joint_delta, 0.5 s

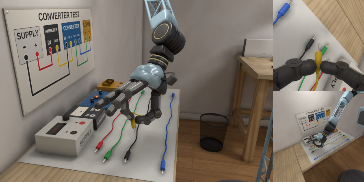R joints 22 93 47 125 14 -39 -79, 492 361 97, 26 56 -79, 65 50 57, 5, tips 0 -15 159, 30 95 177, 0 13 161, -30 108 170. Torso joints 842. Camera 333 932 408, 24 -91 -35, -97 -26 0

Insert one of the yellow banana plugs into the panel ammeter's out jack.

R496420442513350497369495t500515491i500500500m500478486r500500500
